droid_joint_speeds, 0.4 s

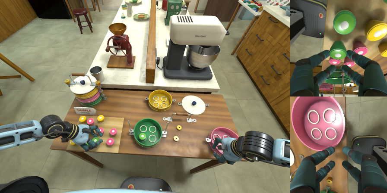R joints -21 96 -25 137 -134 51 67, 292 -322 84, 17 -1 -98, -98 6 -17, 15, tips 19 -16 131, 19 16 131, -19 16 131, -19 -16 131. L joints 47 87 -91 124 -100 35 48, 313 251 69, 12 -43 -90, 96 26 0, 33, tips 19 23 131, 19 -26 131, -19 -14 129, -19 15 129. Torso joints 811. Base. Head 4 53. Camera 126 5 683, 60 4 -80, 6 -100 0

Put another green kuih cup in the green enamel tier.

[0.00, 0.00, 0.00, 0.00, 0.01, 0.00, -0.01, 0.86, 0.000, 0.000, 0.000, 0.000, 0.000, 0.000, 0.000, 0.000, 0.000, 0.000, 0.000, 0.000, 0.40, -0.43, 0.24, -0.35, 0.53, 0.72, -0.59, 0.84, 0.000, 0.000, 0.000, 0.000, 0.000, 0.000, 0.000, 0.000, 0.000, 0.000, 0.000, 0.000, -0.001, 0.000, 0.000, 0.000, 0.00, 0.00]
